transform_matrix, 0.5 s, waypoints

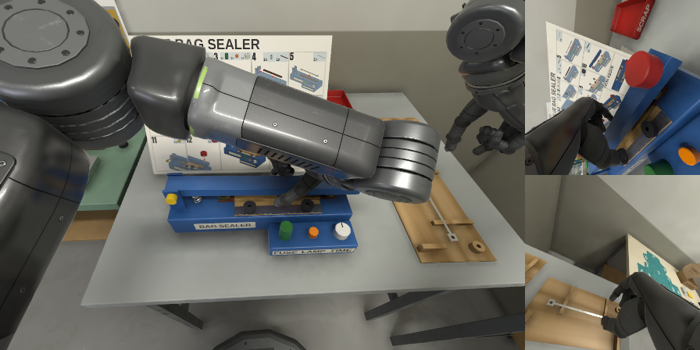R 441 -401 165, 0 1 -100, -27 -96 -1, 18, tips 15 24 125, 15 70 126, 6 44 74, -10 40 66, -21 39 60. L 422 -60 105, 1 58 -82, -100 3 0, 37, tips 15 -11 124, 15 -82 126, 6 -44 75, -10 -40 67, -21 -39 60. Base. Head -4 40. Camera 168 -9 444, 63 -5 -77, -7 -100 1
right matrix: 0.964 -0.267 0.002 0.441 -0.267 -0.964 0.005 -0.401 0.000 -0.005 -1.000 0.165; gripper: 0.018; thumb: 0.015 0.024 0.125; index: 0.015 0.070 0.126; middle: 0.006 0.044 0.074; ring: -0.010 0.040 0.066; little: -0.021 0.039 0.060
left matrix: -0.024 -1.000 0.012 0.422 -0.816 0.027 0.577 -0.060 -0.577 0.004 -0.817 0.105; gripper: 0.037; thumb: 0.015 -0.011 0.124; index: 0.015 -0.082 0.126; middle: 0.006 -0.044 0.075; ring: -0.010 -0.040 0.067; little: -0.021 -0.039 0.060
base: 0.000 0.000 0.000
head: -0.071 0.699

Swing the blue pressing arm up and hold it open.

right matrix: 0.964 -0.268 0.002 0.441 -0.268 -0.964 0.005 -0.401 0.000 -0.006 -1.000 0.165; index: 0.014 0.069 0.126
left matrix: -0.024 -1.000 0.012 0.422 -0.816 0.027 0.577 -0.060 -0.577 0.005 -0.817 0.105; gripper: 0.026; thumb: 0.015 -0.019 0.124; index: 0.015 -0.074 0.126; middle: 0.006 -0.043 0.075
